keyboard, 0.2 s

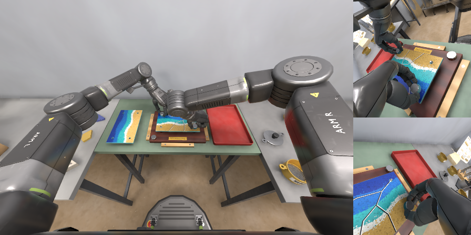R 91 461 356, 0 100 -1, 90 0 44, 18, tips 15 30 124, 24 63 126, 6 62 125, -10 40 65, -21 39 58. L -78 460 443, -1 100 1, -85 -1 53, 19, tips 15 -29 124, 24 -63 125, 6 -63 125, -10 -40 66, -21 -39 59. Base. Head 0 46. Camera 527, 0 75 66, 100 0 0

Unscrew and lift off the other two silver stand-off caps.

R> q21 x16 thumb 0 3 -1 index 0 -3 -1 middle 0 -2 -1 ring 0 0 -1 little 0 0 -1 L> a1 q21 x17 thumb 1 -7 -2 index -1 4 -1 middle 0 2 -1 ring 0 0 -1 little 0 0 -1
